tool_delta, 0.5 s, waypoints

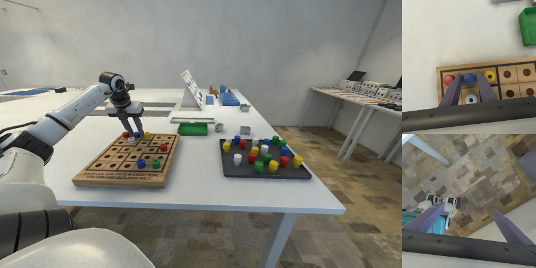R 422 101 -146, 0 100 0, 71 0 -70, 128. L -305 322 625, 0 94 35, 100 0 0, 38. Base. Head 45 28. Camera 376, 0 46 89, 100 0 0

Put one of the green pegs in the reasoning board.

L501521470499500502500 B500500500
